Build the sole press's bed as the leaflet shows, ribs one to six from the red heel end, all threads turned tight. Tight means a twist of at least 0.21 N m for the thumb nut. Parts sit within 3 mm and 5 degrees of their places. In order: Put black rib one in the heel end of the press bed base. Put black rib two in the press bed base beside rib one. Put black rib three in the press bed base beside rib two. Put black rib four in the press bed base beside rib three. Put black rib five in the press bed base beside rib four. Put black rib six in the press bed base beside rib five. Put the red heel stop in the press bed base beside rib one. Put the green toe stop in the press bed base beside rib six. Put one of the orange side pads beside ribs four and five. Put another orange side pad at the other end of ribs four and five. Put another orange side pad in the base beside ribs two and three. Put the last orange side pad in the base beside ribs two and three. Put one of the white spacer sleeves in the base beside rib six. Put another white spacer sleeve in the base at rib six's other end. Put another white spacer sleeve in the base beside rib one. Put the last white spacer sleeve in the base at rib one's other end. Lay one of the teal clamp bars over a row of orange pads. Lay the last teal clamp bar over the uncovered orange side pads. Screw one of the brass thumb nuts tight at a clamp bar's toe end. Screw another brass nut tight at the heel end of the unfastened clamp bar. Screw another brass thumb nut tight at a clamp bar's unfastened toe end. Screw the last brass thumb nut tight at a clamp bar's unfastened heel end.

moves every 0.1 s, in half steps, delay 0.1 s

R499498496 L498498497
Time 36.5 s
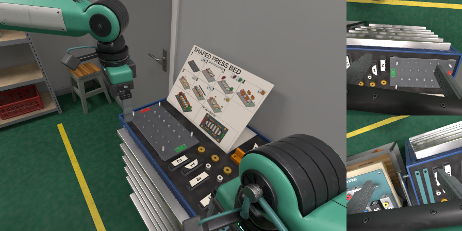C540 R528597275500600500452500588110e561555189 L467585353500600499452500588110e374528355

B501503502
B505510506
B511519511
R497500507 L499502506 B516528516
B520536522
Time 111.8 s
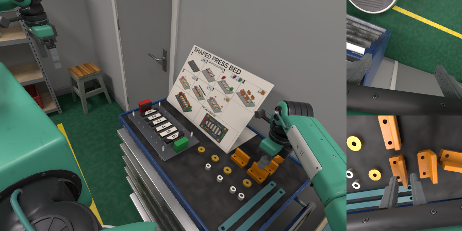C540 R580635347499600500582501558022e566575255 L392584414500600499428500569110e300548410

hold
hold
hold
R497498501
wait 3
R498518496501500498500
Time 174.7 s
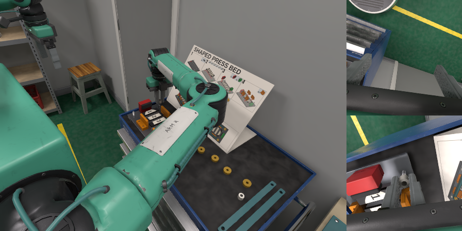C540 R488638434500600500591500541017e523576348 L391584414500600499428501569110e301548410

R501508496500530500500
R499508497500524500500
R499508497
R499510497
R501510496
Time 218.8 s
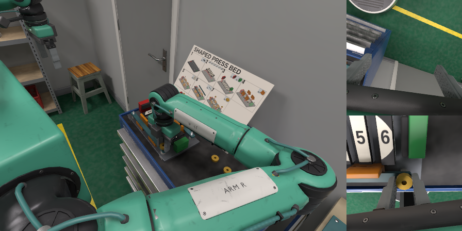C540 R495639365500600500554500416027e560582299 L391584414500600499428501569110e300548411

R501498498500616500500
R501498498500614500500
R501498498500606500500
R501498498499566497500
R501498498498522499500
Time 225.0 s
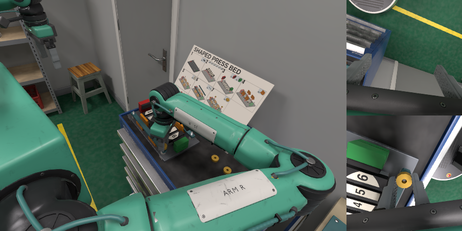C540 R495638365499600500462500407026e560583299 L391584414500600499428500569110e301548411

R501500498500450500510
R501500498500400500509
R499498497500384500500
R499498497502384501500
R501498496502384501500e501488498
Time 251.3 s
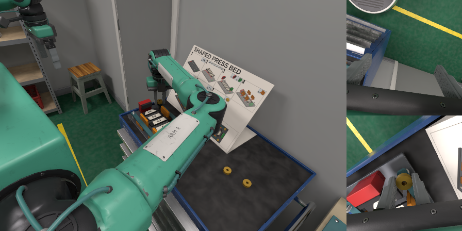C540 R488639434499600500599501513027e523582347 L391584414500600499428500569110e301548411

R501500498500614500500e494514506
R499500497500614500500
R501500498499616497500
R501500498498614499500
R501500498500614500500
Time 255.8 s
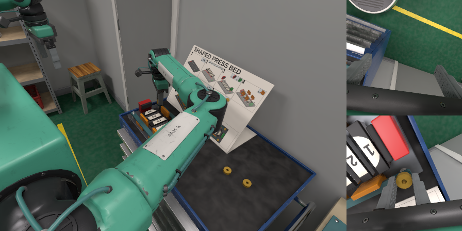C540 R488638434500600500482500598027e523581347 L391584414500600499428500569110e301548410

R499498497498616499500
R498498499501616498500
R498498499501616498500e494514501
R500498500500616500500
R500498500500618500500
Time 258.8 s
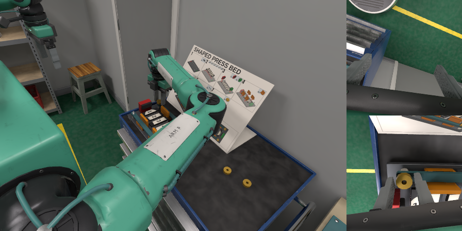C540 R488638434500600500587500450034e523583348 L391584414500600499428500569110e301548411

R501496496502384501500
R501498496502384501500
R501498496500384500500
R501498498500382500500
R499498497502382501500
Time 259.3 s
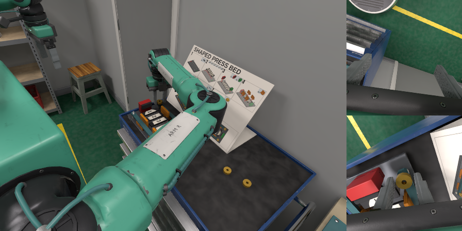C540 R488638434500600500588500547034e523581348 L391584414500600499428500569110e301548411

R499498497502384501500
R501498496500384500500
R499498497499384502500
R499498497501384503500
R499498497502384501500
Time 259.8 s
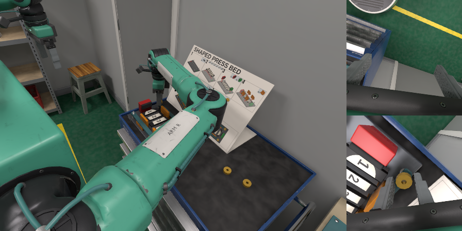C540 R488638434500600500496500600034e523580348 L391584414500600499428500569110e301548411

R501498496500384500500
R501498496500382500500
R499498497502384501500
R501496498500400500487
R502496497500482500500
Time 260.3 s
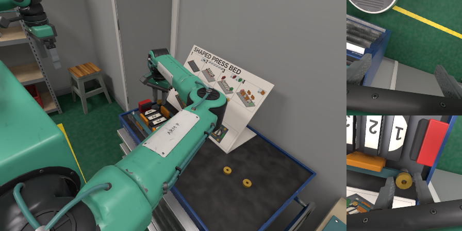C540 R488638434500600500408500540034e523580347 L391584414500600499428501569110e301548411

R499498497500572500500
R499498497500610500500e494510506
R499498497500616500495
R499498497500618500500
R499498497500616500500
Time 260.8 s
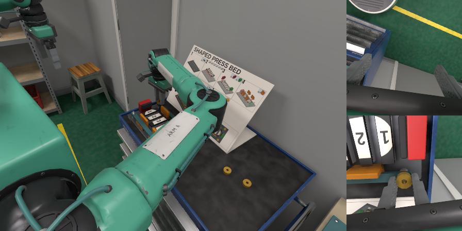C540 R488638434499600500450500587026e523581347 L391584414500600499428500569110e301548410

R499498497498616499500
R499498497498616499500
R498498499499616497500
R498498499501618498500
R498498499501618498500e496514499
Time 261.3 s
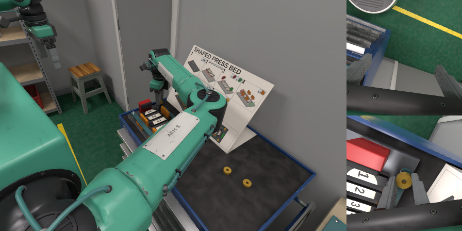C540 R488638434500600499556501583026e523581348 L391584414500600499428500569110e301548411

R498498499501616498500
R500498500501616498500
R500498500501618498500
R500498500501616498500
R500498500501616498500
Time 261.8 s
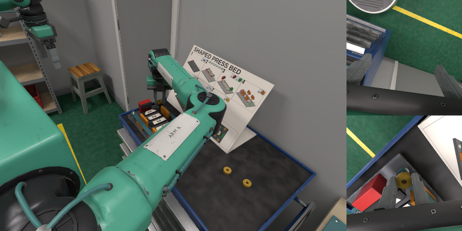C540 R488638434499600499600500497026e523583347 L391584414500600499428501569110e301548411

R500498500501616498500
R500498500501616498500
R501498498499618497500
R503498499499618497500
R501498498499616497500
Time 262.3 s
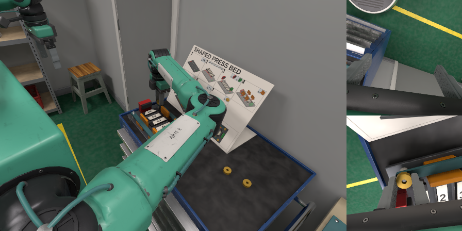C540 R488638434499600500541500409026e523584347 L391584414500600499428501569110e301548411

R501498498499616497500
R501498498500618500500
R501498498500610500500
R502498497500568500500
hold
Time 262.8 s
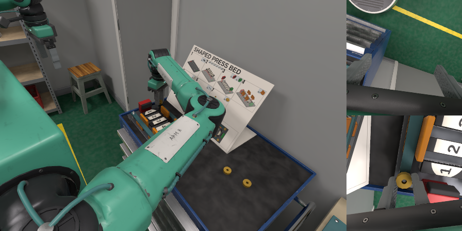C540 R488638434499600500438500422026e522586347 L391584414500600499428501569110e301548411

hold
hold
R502498497500450500510
R502498497500400500509
R502498497500384500500
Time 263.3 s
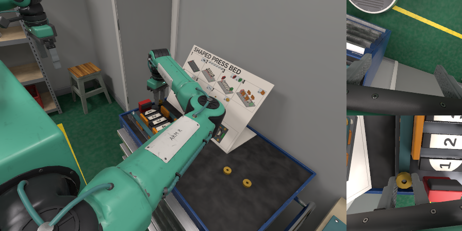C540 R488638434499600500442500419027e522585347 L391584414500600499428501569110e301548411

R499498497502384501500
R498496496502384501500
R499498497500384500500
R499498497500384500500
R499498497501382503500
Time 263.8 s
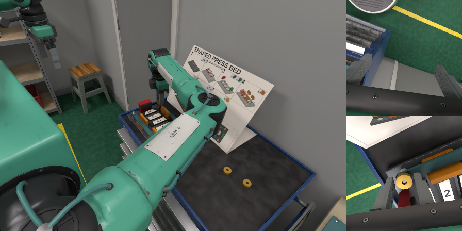C540 R488638434500600500547500412035e523583347 L391584414500600499428500569110e301548411

R499498497501384503500
R501498496502384501500
R501496496502384501500
R499496497502384501500
R499498497500384500500
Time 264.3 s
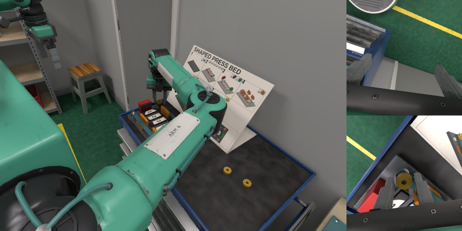C540 R488638434499600500600501504035e523582347 L391584414500600499428501569110e301548411

R499498497500384500500
R499498497502382501500
R501498496501382503500
R501498496499384502500
R501498498500384500500
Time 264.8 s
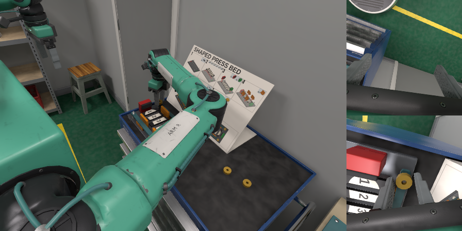C540 R488638434499600500539500592035e523581347 L391584414500600499428501569110e301548411

R499498497502384501500
R499498497502384501500
R501498496500382500500
R501498496500384500500
R499498497499384502500
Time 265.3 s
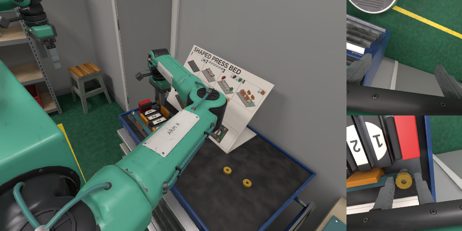C540 R488639434500600500427500568035e523580348 L391584414500600499428501569110e301548411

R499496497499400502486
R499496497500482500500e495506504
R499498497501570498500
R499498497501610498500
R499498497500618500500
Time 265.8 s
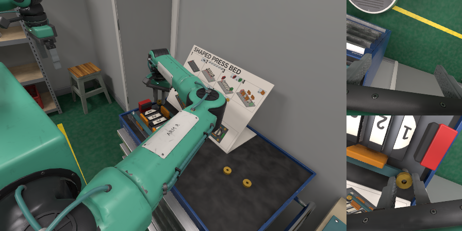C540 R488638434500600499417500556027e523580348 L391584414500600499428500569110e301548410

R499498497500618500500
R499498497501616498500
R499498497501616498500
R499498497500618500500
R499498497500618500500e494512506
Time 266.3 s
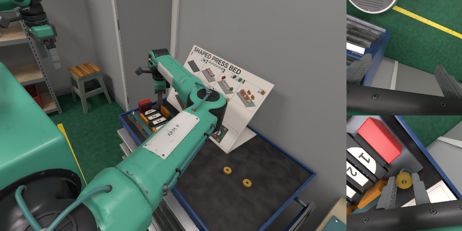C540 R488639434500600500515500599027e523581347 L391584414500600499428500569110e301548411

R499498497498616499500
R498498499500616500500
R500498500501616498500
R500498500501616498500
R500498500501618498500
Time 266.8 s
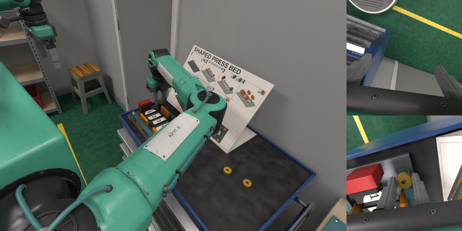C540 R488639434500600499595501530027e523582348 L391584414500600499428500569110e301548411

R500498500501618498500
R500498500501616498500
R501498498501616498500
R501498498501616498500
R501498498501616498500e494514501
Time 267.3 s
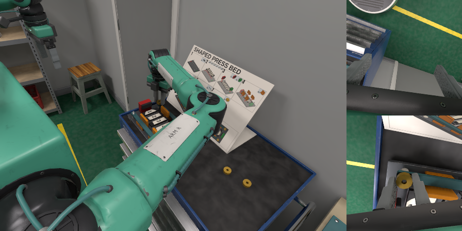C540 R488639434499600500569500427027e523583347 L391584414500600499428501569110e301548411

R501498498499618497500
R501498498498618499500
R501498498500616500500
R501498498500616500500
R501498498498608499500
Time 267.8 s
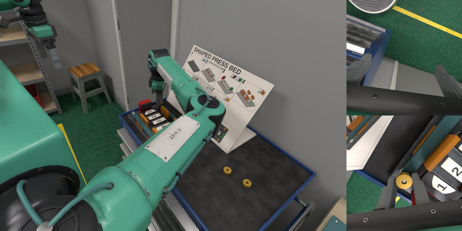C540 R488639434499600500464500407027e522586347 L391584414500600499428501569110e301548411

R501498498498568499500
hold
hold
hold
R502498497502452501510
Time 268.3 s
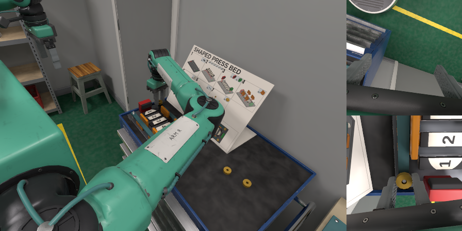C540 R488639434500600500430500429027e522586347 L391584414500600499428501569110e301548411

R502498497502406501508
R499498497500390500500
R499498497500390500500
R499496497502390501500
R501496496502390501500
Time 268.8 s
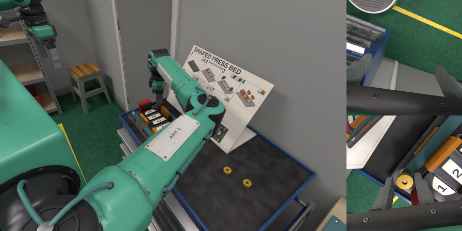C540 R488639435500600500500500400035e522585347 L391584414500600499428500569110e301548411

R501498496500390500500
R501498496500390500500
R499498497501390503500
R499498497501390503500
R499498497502390501500
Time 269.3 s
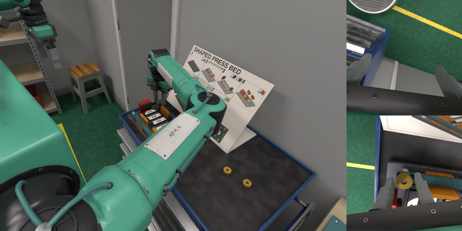C540 R488639434499600500587500451035e523583347 L391584414500600499428500569110e301548411

R501498496502390501500
R502498497500392500500
R501498498500390500500
R499498497502390501500
R499496497502390501500
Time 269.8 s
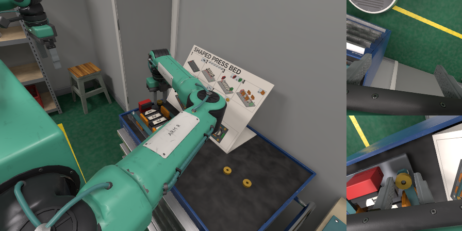C540 R488639435500600500580500560035e523581347 L391584414500600499428501569110e301548411

R501496496500390500500
R499498497499390502500
R499498497499390502500
R499498497502390501500
R501498496502390501500
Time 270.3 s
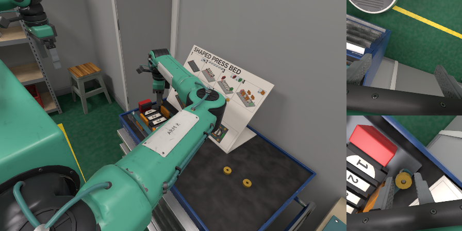C540 R488639435500600499486501599035e523580348 L391584414500600499428501569110e301548411

R501498496500390500500e495506504
R499498497500390500500
R499498497501390503500
R499496497501390503500
R501498496500398500500
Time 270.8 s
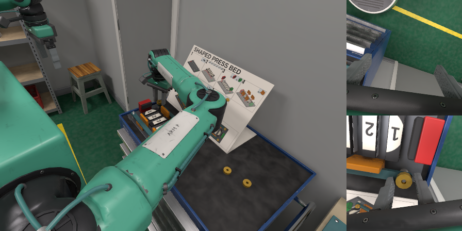C540 R488639434500600500411500547035e523581348 L391584414500600499428501569110e301548411

R501498496500436500500
R499498497
hold
hold
R501498496501500498482
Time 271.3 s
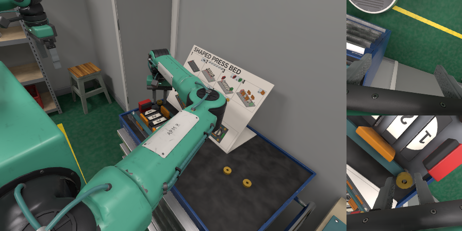C540 R488639434500600499400500499035e523580348 L391584414500600499428501569110e301548411

R501498496501508498500
R499498497500548500500
R499498497500590500500
R499498497501610498500
R499498497501612498500
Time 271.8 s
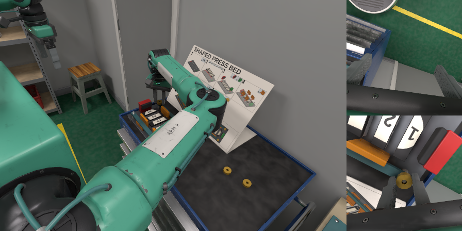C540 R488639434500600500406500534027e523580348 L391584414500600499428501569110e301548411

R499498497500612500500
R499498497500612500500
R499498497499612497500
R499498497499612497500
R499498497500612500500
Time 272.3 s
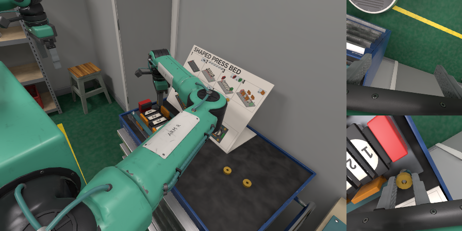C540 R488639434500600500497500600027e523581348 L391584414500600499428500569110e301548411

R499498497500612500500
R499498497500612500500e495510504
R499498497500612500500
R499498497500612500500
R499498497498612499500
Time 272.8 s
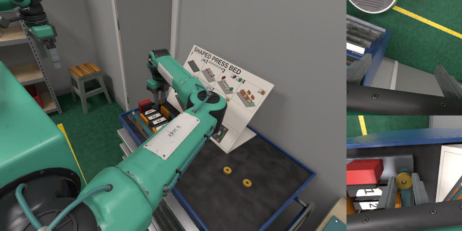C540 R488639434499600500586501550027e523582347 L391584414500600499428501569110e301548411

R501498498498612499500
R501498498501612498500
R501498498501614498500
R501498498500612500500
R499498497500612500500e495510504
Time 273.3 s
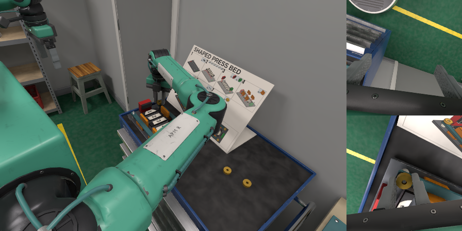C540 R488639434499600500590501457027e523583347 L391584414500600499428501569110e301548411

R499498497499612497500
R499498497499612497500
R499498497498610499500
R499498497500598500500
R499498497500584500500
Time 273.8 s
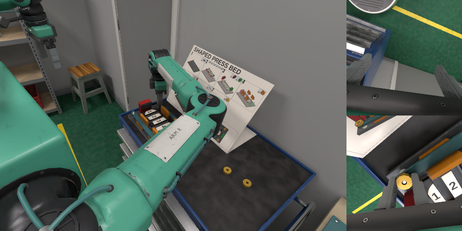C540 R488639434499600500505500400025e523584347 L391584414500600499428500569110e301548411

R499498497500570500500
R499498497500558500500
R499498497500546500500e492512504
R501498498500536500500
R501498498500522500500
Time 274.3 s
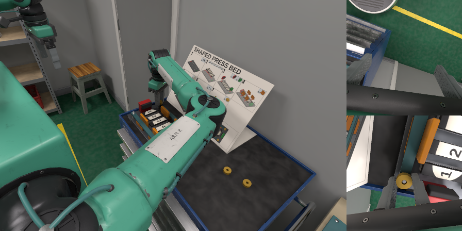C540 R488639434499600500445500417027e523586347 L391584414500600499428501569110e301548411

hold
hold
R501498498500502500510
R501498498500502500507
hold
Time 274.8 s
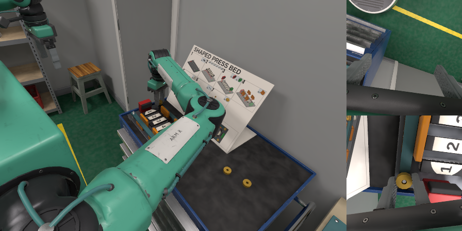C540 R488639434499600500439500420037e522586347 L391584414500600499428501569110e301548411

hold
R499498494
hold
hold
hold
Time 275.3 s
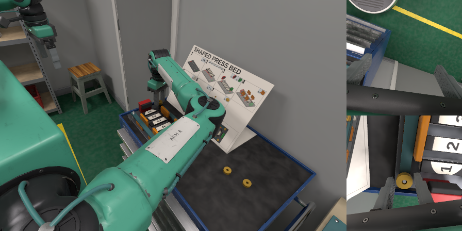C540 R488639434499600500439500421034e523586347 L391584414500600499428500569110e301548411

R501484496
R504466491500496500500
R522452471500472500500
R538450446500446500500
R553462427502428501500
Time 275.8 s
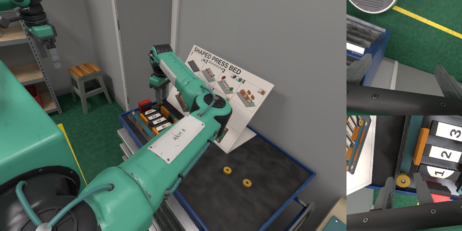C540 R492630428500600500457500410034e529582342 L391584414500600499428501569110e301548411

R561478418502418501500
R562490414500414500500
R562498414498412499500
R562500414497412501500
R562498414499414502500
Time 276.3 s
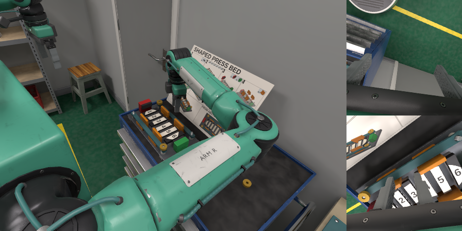C540 R508628408500600501529500404034e546581326 L391584414500600499428501569110e301548411

R562498414500414500500
R562500414500412500500
R562500414499412502500
R562498414499412502500
R562498414500412500500
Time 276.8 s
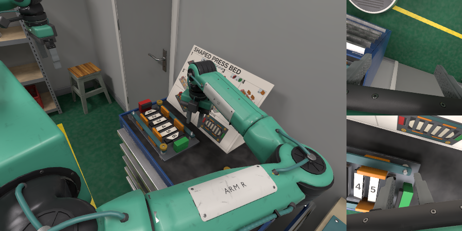C540 R527628382499600500594501466034e562581296 L391584414500600499428501569110e300549411

R562498414500412500500
R563498412499412502500
R562502414499414502500
R561512416500414500500
R559526419500416500500
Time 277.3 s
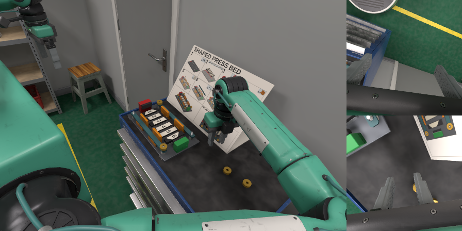C540 R543628361499600500592501539034e566581274 L391584414500600499428501569110e300549411

R549546434499432502500
R534558453499452502506
R517552475498474499500
R506534492
R499514497500498500500
